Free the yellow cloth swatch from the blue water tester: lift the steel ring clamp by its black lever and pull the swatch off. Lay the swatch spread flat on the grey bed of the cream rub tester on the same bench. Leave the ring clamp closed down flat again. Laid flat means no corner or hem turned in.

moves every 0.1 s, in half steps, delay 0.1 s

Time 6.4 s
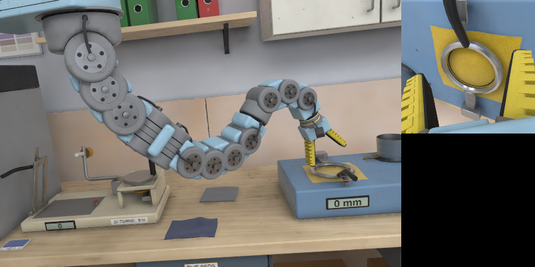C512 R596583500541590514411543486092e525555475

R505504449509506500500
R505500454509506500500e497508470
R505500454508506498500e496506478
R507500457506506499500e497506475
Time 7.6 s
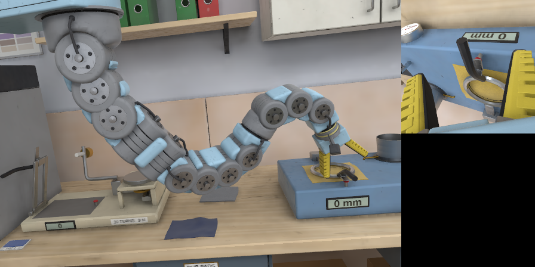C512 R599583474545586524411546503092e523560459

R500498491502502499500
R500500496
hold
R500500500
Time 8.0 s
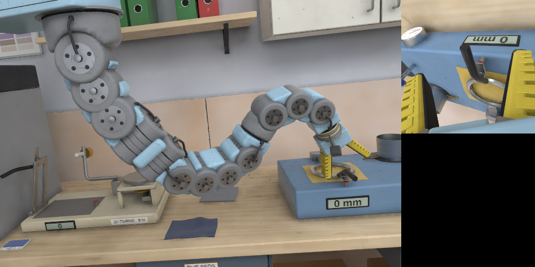C512 R599583471546585524411546505092e523560457

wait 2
R507512506500500500460
R514528511500500500460
R520540515502500499464
R524544518502500499460
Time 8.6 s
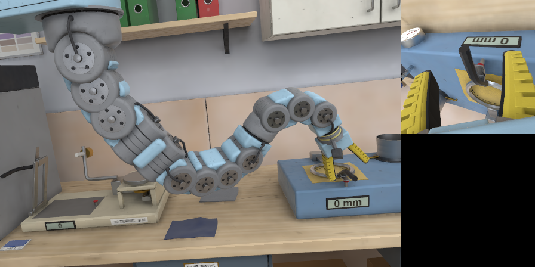C512 R600587473545586524411546505071e523562458

R521542517502498499460
R518530514501500497468
R507518506
hold
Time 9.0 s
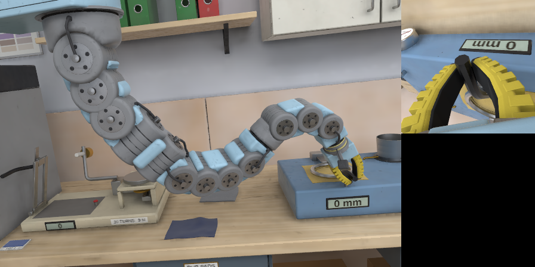C512 R605595476545586525411546505011e524564458

hold
R497496504
R498486505500496500500
R497468508500494500500
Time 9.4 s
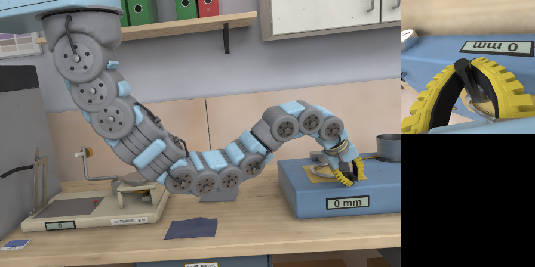C512 R605596476546586524411546506007e524565458

R498442514500492500500
R499420522498488501500
R499410531496484502500
R499406536495484504500
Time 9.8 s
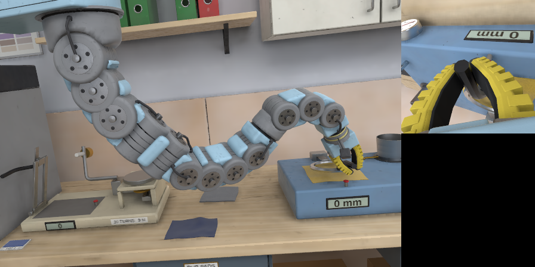C512 R605585478543586526411545499009e528558459

R498416538497486504500e524418528
R498432538497488504500
R498436538497488504500
R498430547498488505500
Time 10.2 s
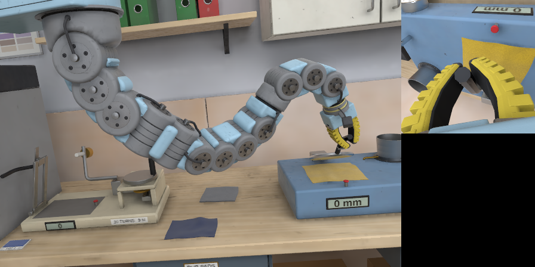C512 R606568485538588527410542489008e534541463

R498422556496486506500e521402497
R496424562494486507500
R495432560494488507500
R495440560496490506500
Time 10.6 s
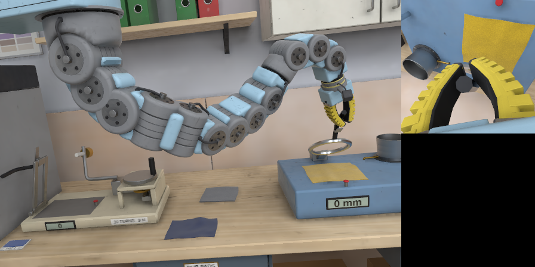C512 R607553495531591526409537479008e540522463

R495446560496490506500
R494448562497490508500
R494452562497492508500e524428533
R494454567497492508500
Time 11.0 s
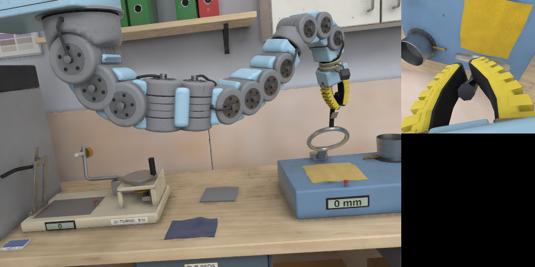C512 R607542507524594523409530472007e548505464

R495456571497492508508
R493462556496494506500e503432554
R492470544497496504500
R490486527
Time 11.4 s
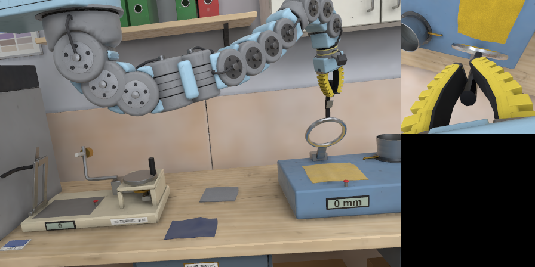C512 R608534519518596521409524467008e552487474

hold
hold
hold
hold
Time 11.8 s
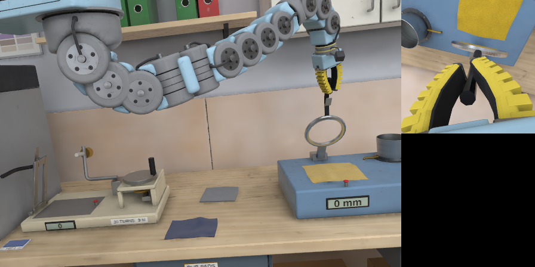C512 R608533522517597519409523467009e551482477

hold
R498502501500500500500
hold
R496500502
hold
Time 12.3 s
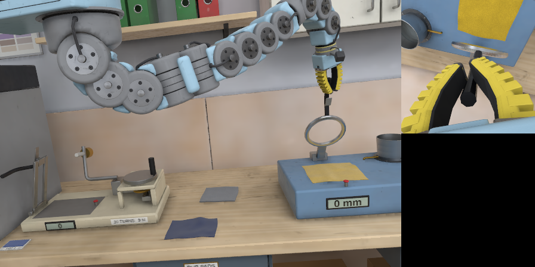C512 R608533522517597519408523467007e551482477

hold
R496498502500498500540
R496498502500498500540
R496496502502500499540
R500496500502500499529
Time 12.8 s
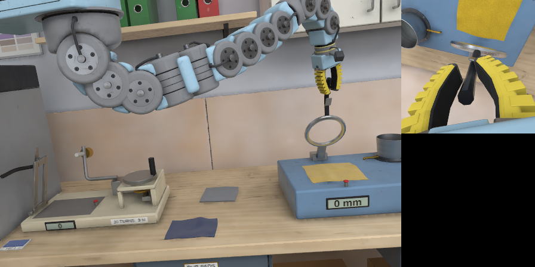C512 R607533522517597519409523466030e551482477

R500498496501500502512
R506500480
R516500457500498500503
R525500431497494499500
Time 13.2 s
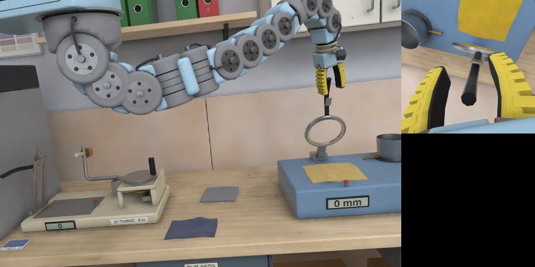C512 R608532519517597520409523467056e552483475

R532500412497492499503
R530506404498490496500
R520520411495484494503
R500540447491480491500
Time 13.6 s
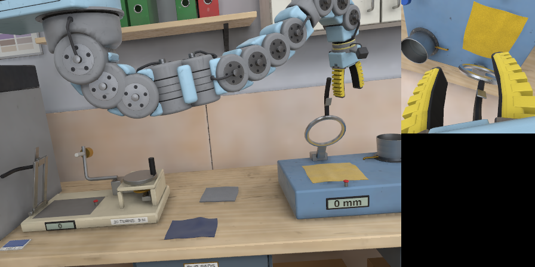C512 R614533499518596519412525460064e555488463

R483552482488478488500
R467566500486474489500e461570507
R464568503485472487500e448566511
R461568502484470485505e437570521
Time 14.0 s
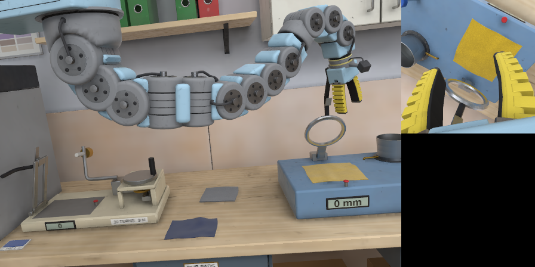C512 R610545495524596514423528442064e551504460

R460570505485470487500
R466560503485474487503
R473546504488478488500e444542526
R476538505489482490500e446548549
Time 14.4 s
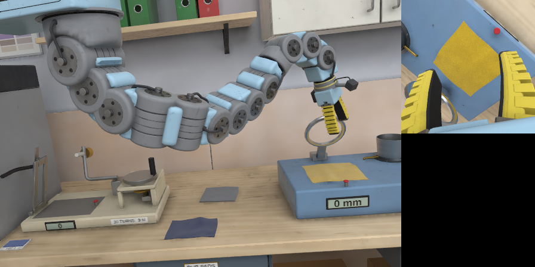C512 R602559496532594509441527424074e537517465

R478540504489484492500e445554561
R469554505485480492500e437558569
R467562509480476490506e428562573
R461560525476472487500e424562577
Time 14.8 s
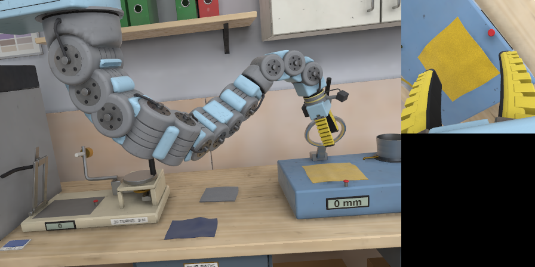C512 R596569496537593506455523414077e524529476

R462552542475472485500e429558575
R462540562476476487500e443552573
R467524581477478489504e453536564
R480532584480480490500
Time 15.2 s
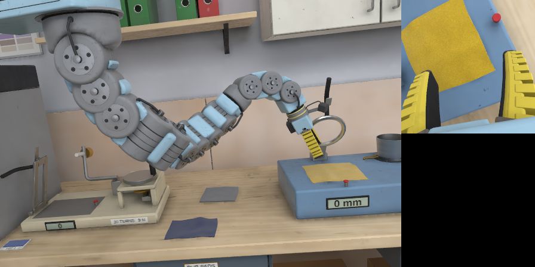C512 R588579507544590499475511404083e510541492

R496552572483482492500
R509572549489486494500
R523578525494490496500
R524568509499492498500
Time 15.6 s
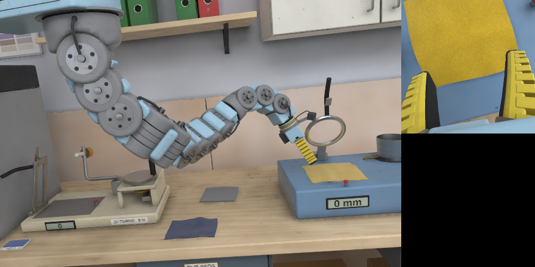C512 R588592520549587494487500401084e507548498

R522550501501494497500
R513526500
hold
R502502499
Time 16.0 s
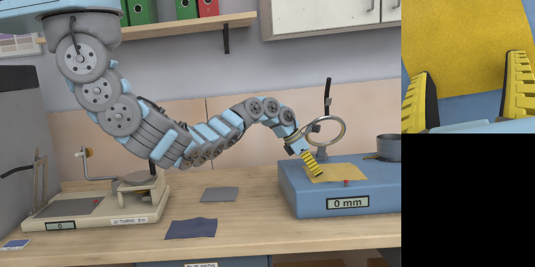C512 R592601520550587494490499401084e511553495

hold
hold
R500502500
R500506500
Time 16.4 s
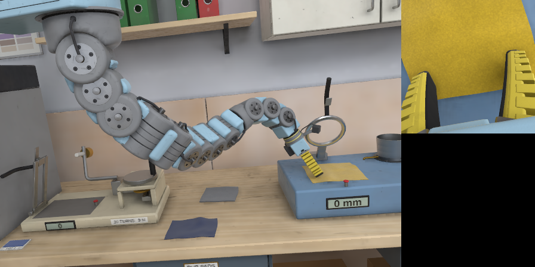C512 R592601520550587495490500401084e511554495

R500510500
R503510501
R500512500
R500500500
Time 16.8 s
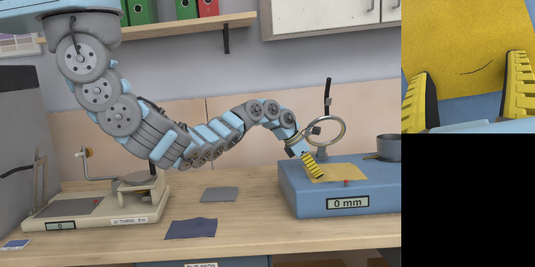C512 R592603520550587495490500401085e511554494

R497500499
hold
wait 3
R500502500
R500504500500500500490
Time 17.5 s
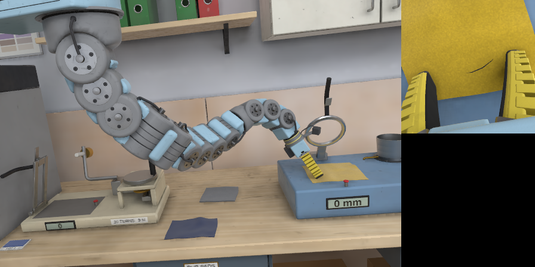C512 R592603520550587495490500401084e511554494

R498502501500500500490
R497500499500500500490
R496502500501500502490
R496500500501500502490
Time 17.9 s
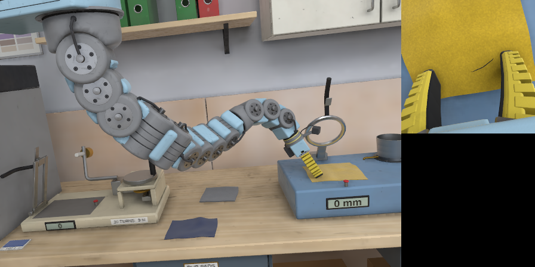C512 R592602520550587495490500401073e511554495

R496502500500500500490
R496502500500500500490
R496502500500500500490
R497502499500500500490
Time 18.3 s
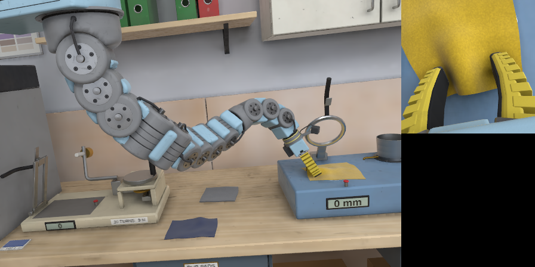C512 R591602520549587495490500401054e510554495

R496504500500500500490
R496504500500500500490
R496504500500500500490
R496504500500500500490
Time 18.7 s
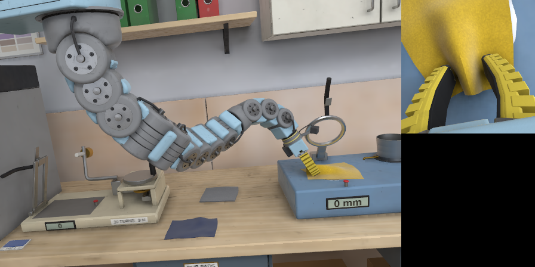C512 R591602521550587495490500400036e509555495

R496504500501500502490
R496504500501500502490
R497502499500502500490
R498502501500502500490
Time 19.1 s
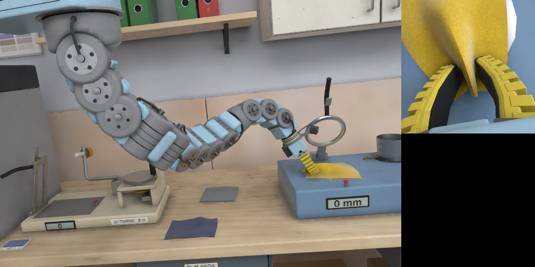C512 R590602520549587495490500400019e509555495

R498502501500500500492
R500502500500500500493
hold
R500500500
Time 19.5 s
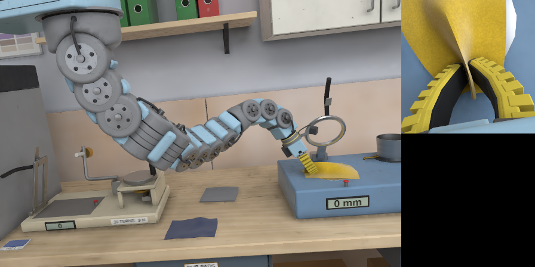C512 R590602521549587495490500401005e509555495

hold
R500498500
R500492500e499490498
R500480500e500480500
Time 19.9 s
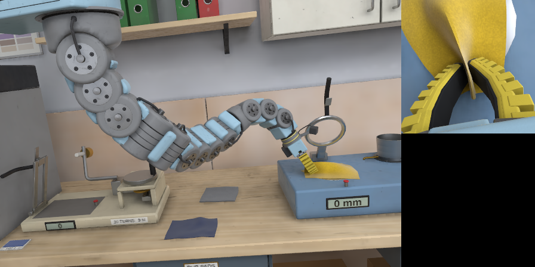C512 R590602521549587495490500401005e509555495

R500470500e500470500
R500460500e500462500
R500454500e501458502
R500458500e501460502
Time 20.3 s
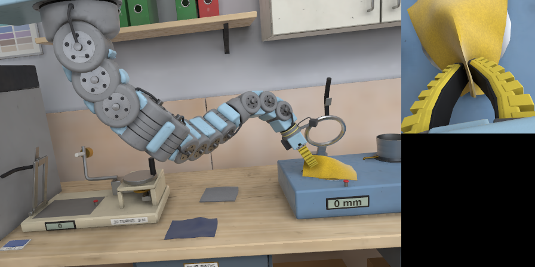C512 R590594521550587495490500401005e509548495

R500460500e500460500
R500460500e500460500
R500460500e500460500
R500458500e501460502
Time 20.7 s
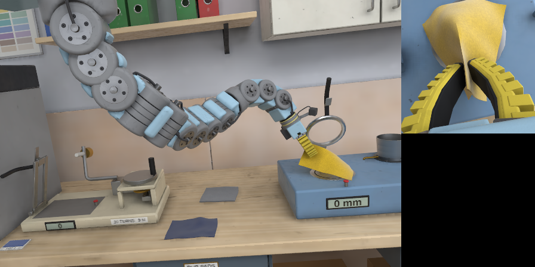C512 R590585521550587495490500401005e509539496

R500458500e500458500
R500462500e502460499
R499468498e500466500
R500460500e501462502
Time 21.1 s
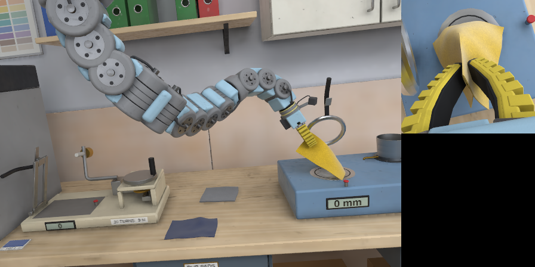C512 R590576521549587495490500401005e509530496

R501460502e500458500
R500458500e500456500
R499456498e500456500
R500456500e500456500
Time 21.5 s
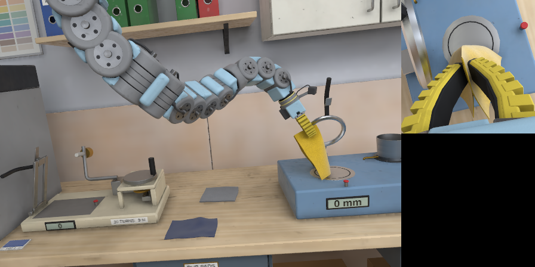C512 R590567520549587495490500401005e509521496

R500458500e500456500
R500456500e500456500
R500456500e500456500
R500464500e502460499
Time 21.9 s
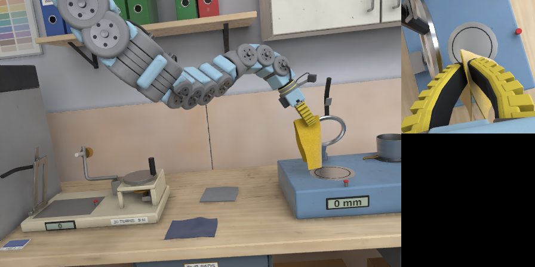C512 R590557521550587495490500401005e509512496

R500474500e501468497
R500486500e499482498
hold
hold
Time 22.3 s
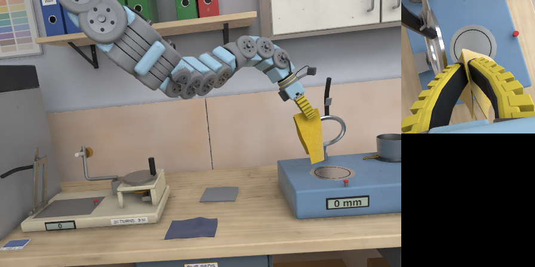C512 R590553521549587495490500401005e509505495

hold
hold
hold
R483496501
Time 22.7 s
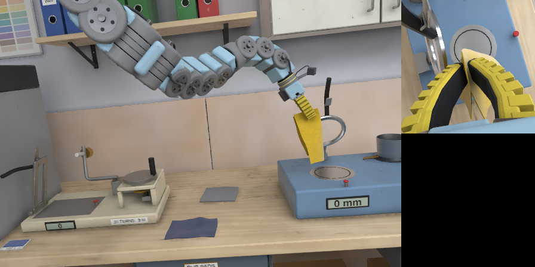C512 R590553521549587495490500401005e509505495

R460492505
R430490511
R410486511498498501500
R395490511498498501500
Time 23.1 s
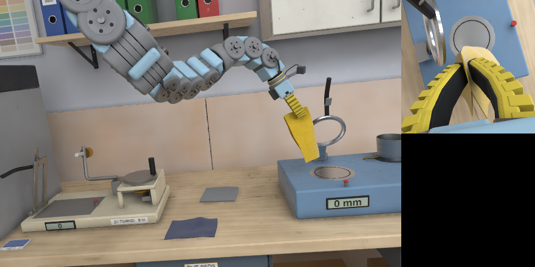C512 R579550522550587496490501400005e499506499

R391494513498496501500
R390500514496492502500
R390502516496486502500
R398508512496484502500
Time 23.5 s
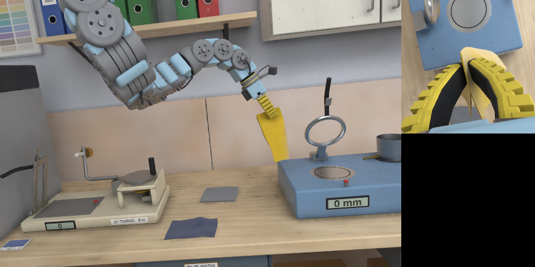C512 R556549525549587499496501400005e475506505

R404512512495482503500
R409512514496480502500e416512495
R409516514497480504500e422528488
R409516514496478502500e423524485
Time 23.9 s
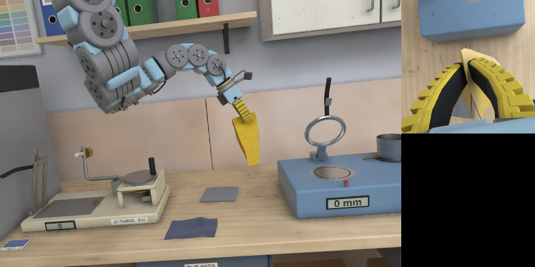C512 R534552527547588506511501401005e453506505

R408514516498476501500e421512482
R404514516498476501500e423518476
R403514514498474501500e422516470
R401514515498474501500e425516467
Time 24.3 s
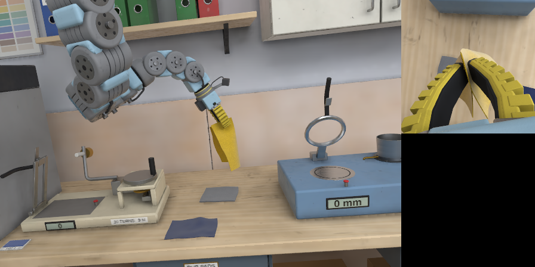C512 R514555530545588514529500404005e436511500

R399512516498474501500e432524463
R398508519498472501500e434518462
R398504517498472501500
R391504518498470501500e435506460
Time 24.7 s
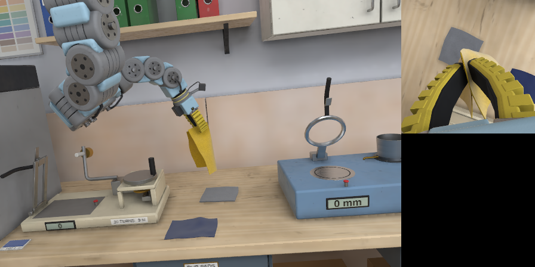C512 R493557533541588523548500412005e420514492

R389504517498468501500e438508456
R392502515498470501500e446512455
R390502514498470501500e449512453
R389502512498470501500e448502454
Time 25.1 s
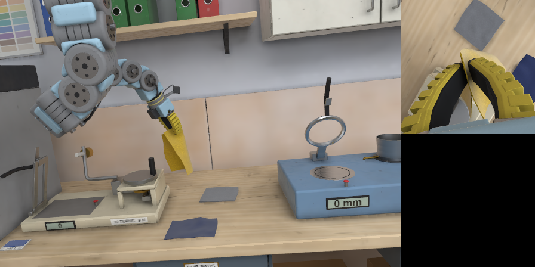C512 R469557536535589531567500425005e406516482

R388502510501470502500e448494454
R390502509501470502500e450492455
R391502507500472500500e453492456
R392500504500472500500e457492454
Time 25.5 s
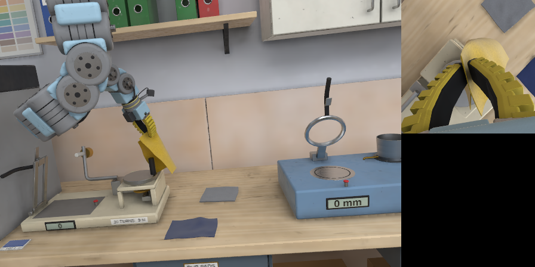C512 R444558539526589538582500443005e394516472

R391502498500474500500e463498453
R392504495500476500500e468506455
R390508492501476502500e473510451
R390510487503476501500e475512452
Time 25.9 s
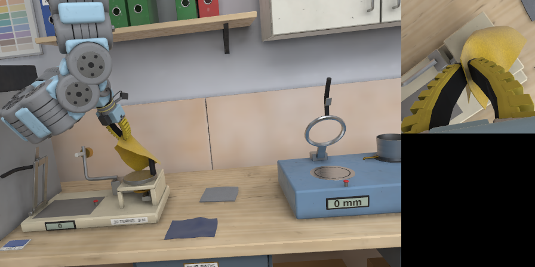C512 R420558538519589542591499459005e386515462

R394514481501478502500
R399522477501480502500
R399530472501482502500
R401534467500482500500e486516451
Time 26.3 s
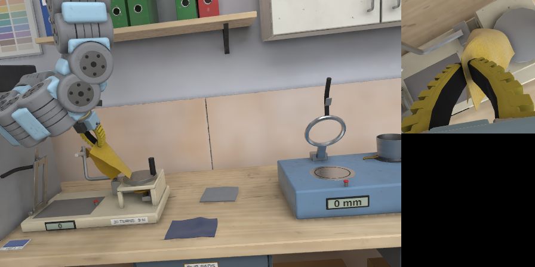C512 R396562534512588545597500474005e380517451

R403534468501482502500e491522458
R407538466501484502500e495524460
R409542465501486502500
R412544464501486502500
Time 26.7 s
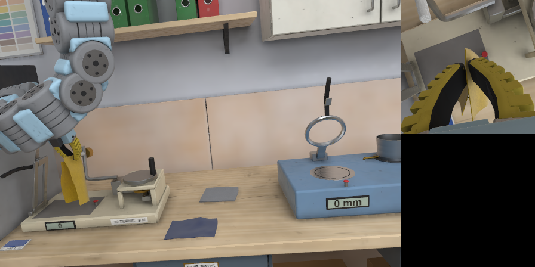C512 R375571526507588547599499487005e377522441

R428538468499488503500
R450526477499492503500
R470516488501494502500
hold
